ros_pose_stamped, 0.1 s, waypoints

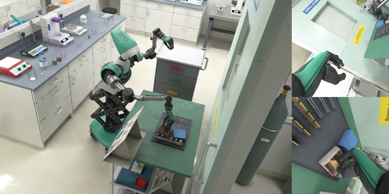R 664 -412 67, -37 -52 -77, 92 -8 -38, 0, tips 15 41 124, 24 53 125, 6 53 125, -11 43 56, -22 42 51. L 425 331 382, 60 6 -80, -70 53 -48, 20, tips 15 -29 124, 24 -65 125, 7 -64 125, -10 -40 67, -22 -39 60. Base. Camera 989 -1858 1386, -27 77 -58, 92 39 9
right_pose: {position: {x: 0.6644, y: -0.4123, z: 0.0668}, orientation: {x: 0.656, y: 0.675, z: -0.334, w: 0.053}}
right_gripper: {position: 0.0000}
right_thumb: {thumb_x: 0.0150, thumb_y: 0.0406, thumb_z: 0.1238}
right_index: {index_x: 0.0238, index_y: 0.0534, index_z: 0.1248}
right_middle: {middle_x: 0.0063, middle_y: 0.0532, middle_z: 0.1248}
right_ring: {ring_x: -0.0105, ring_y: 0.0433, ring_z: 0.0557}
right_little: {little_x: -0.0220, little_y: 0.0418, little_z: 0.0511}
left_pose: {position: {x: 0.4248, y: 0.3308, z: 0.3815}, orientation: {x: -0.467, y: 0.826, z: -0.128, w: 0.289}}
left_gripper: {position: 0.0203}
left_thumb: {thumb_x: 0.0152, thumb_y: -0.0289, thumb_z: 0.1245}
left_index: {index_x: 0.0238, index_y: -0.0646, index_z: 0.1249}
left_middle: {middle_x: 0.0066, middle_y: -0.0639, middle_z: 0.1254}
left_ring: {ring_x: -0.0099, ring_y: -0.0400, ring_z: 0.0666}
left_little: {little_x: -0.0215, little_y: -0.0386, little_z: 0.0599}
base: {forward: 0.0000, left: 0.0000, turn_left: 0.000}

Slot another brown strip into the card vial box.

right_pose: {position: {x: 0.6644, y: -0.4106, z: 0.0661}, orientation: {x: 0.656, y: 0.675, z: -0.334, w: 0.053}}
right_gripper: {position: 0.0003}
right_thumb: {thumb_x: 0.0160, thumb_y: 0.0499, thumb_z: 0.1207}
right_index: {index_x: 0.0227, index_y: 0.0487, index_z: 0.1231}
right_middle: {middle_x: 0.0059, middle_y: 0.0476, middle_z: 0.1220}
right_ring: {ring_x: -0.0108, ring_y: 0.0437, ring_z: 0.0554}
right_little: {little_x: -0.0212, little_y: 0.0409, little_z: 0.0518}
left_pose: {position: {x: 0.4243, y: 0.3309, z: 0.3817}, orientation: {x: -0.466, y: 0.826, z: -0.130, w: 0.290}}
left_gripper: {position: 0.0199}
left_thumb: {thumb_x: 0.0152, thumb_y: -0.0297, thumb_z: 0.1240}
left_index: {index_x: 0.0239, index_y: -0.0642, index_z: 0.1257}
left_middle: {middle_x: 0.0066, middle_y: -0.0641, middle_z: 0.1255}
left_ring: {ring_x: -0.0108, ring_y: -0.0402, ring_z: 0.0661}
left_little: {little_x: -0.0213, little_y: -0.0386, little_z: 0.0599}
base: {forward: 0.0001, left: 0.0004, turn_left: 0.000}
